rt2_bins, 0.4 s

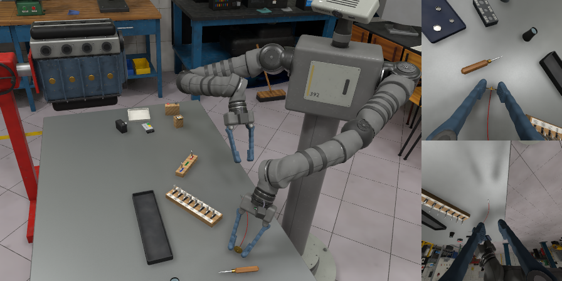R 449 -235 139, 50 34 -80, -63 77 -7, 32. L 738 -163 23, 45 -22 -87, -12 -97 19, 27. Camera 1464 -39 878, -80 -25 -55, -33 94 4

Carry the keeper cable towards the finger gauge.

0 130 128 107 128 128 128 190 114 142 174 128 121 147 212
